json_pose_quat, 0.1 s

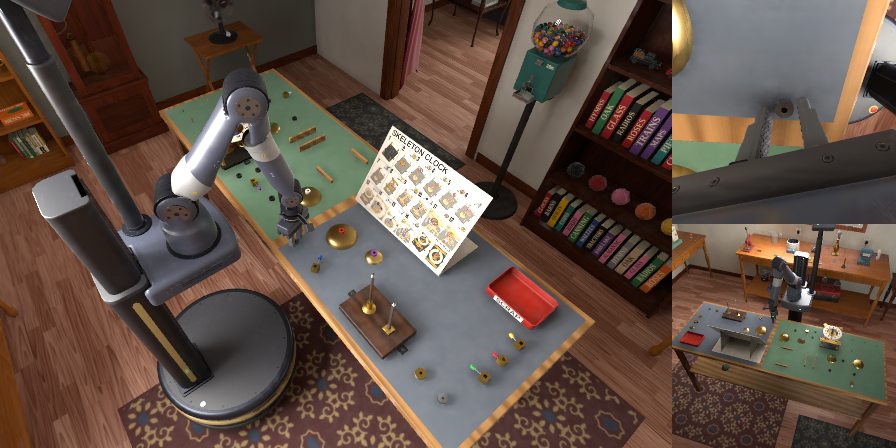R 338 -124 23, -1 0 -100, -94 -35 1, 30. Base. Camera -60 -873 1099, 39 51 -77, 79 -61 -1
{"arm": {"position": [0.338, -0.124, 0.023], "rotation": [0.001, 0.822, -0.569, -0.005], "gripper": 0.030}, "base": [0.000, 0.000, 0.000]}

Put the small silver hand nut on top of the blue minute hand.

{"arm": {"position": [0.338, -0.124, 0.014], "rotation": [0.000, 0.822, -0.569, -0.004]}}
